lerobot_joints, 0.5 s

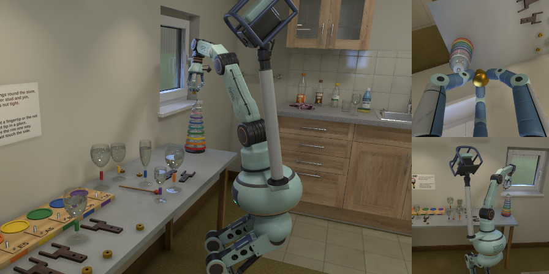R joints 69 24 54 19 105 -88, 248 -443 385, 8 16 -98, 92 37 13, 23, tips 0 -20 146, 18 10 145, -16 10 145. Torso joints 154. Base. Camera 244 1582 611, -4 -97 -24, -100 3 4
{"j1.pos": 69.2, "j2.pos": 24.2, "j3.pos": 53.6, "j4.pos": 18.7, "j5.pos": 104.9, "j6.pos": -88.2, "grip.pos": 17, "thumb_x.pos": 0.0, "thumb_y.pos": -19.5, "thumb_z.pos": 145.5, "index_x.pos": 17.9, "index_y.pos": 10.0, "index_z.pos": 145.4, "middle_x.pos": -16.5, "middle_y.pos": 9.8, "middle_z.pos": 145.0, "t1.pos": 154.5, "forward.pos": 0.0, "left.pos": 0.0, "turn_left.pos": 0.0}

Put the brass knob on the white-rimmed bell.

{"j1.pos": 72.0, "j2.pos": 31.1, "j3.pos": 46.5, "j4.pos": 19.3, "j5.pos": 104.6, "j6.pos": -83.8, "grip.pos": 6, "thumb_x.pos": 0.0, "thumb_y.pos": -6.0, "thumb_z.pos": 138.7, "index_x.pos": 0.8, "index_y.pos": -0.9, "index_z.pos": 136.2, "middle_x.pos": 0.1, "middle_y.pos": 0.7, "middle_z.pos": 136.0, "t1.pos": 154.5, "forward.pos": 0.1, "left.pos": 0.0, "turn_left.pos": 0.0}
